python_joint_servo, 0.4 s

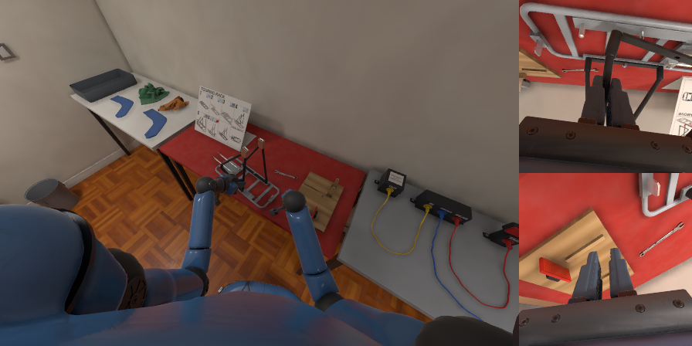R joints -27 4 113 -17 -91 66, 512 -72 103, 49 -8 -87, 62 73 28, 15. L joints 9 2 108 32 -74 -46, 570 179 111, 61 -42 -67, 60 80 4, 10. Torso joints 645. Base. Camera 105 12 804, 61 10 -78, 17 -99 0
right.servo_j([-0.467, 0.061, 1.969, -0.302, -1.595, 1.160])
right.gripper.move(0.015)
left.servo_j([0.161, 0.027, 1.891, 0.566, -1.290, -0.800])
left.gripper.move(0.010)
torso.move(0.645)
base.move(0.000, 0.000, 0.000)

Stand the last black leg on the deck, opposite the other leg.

left.servo_j([0.136, -0.038, 1.912, 0.703, -1.191, -0.666])
left.gripper.move(0.000)
